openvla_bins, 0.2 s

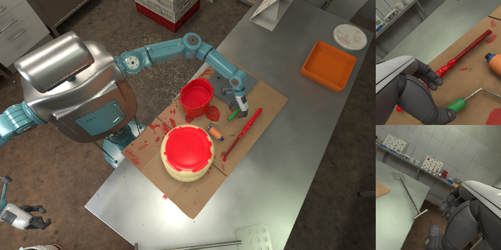R -513 336 763, 40 32 86, 73 46 -51, 17, tips 17 24 107, 17 70 108, 6 44 74. L 266 -73 1171, -22 37 90, -71 -70 11, 50, tips 15 -14 124, 21 -79 126, 4 -79 126. Base. Camera 1160, 4 -36 -93

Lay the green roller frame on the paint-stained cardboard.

128 128 128 128 128 128 47 128 128 128 128 128 128 128 128 128 129 119 106 128 128 128 133 128 128 128 128 128 128 128 128 128 128 128 128
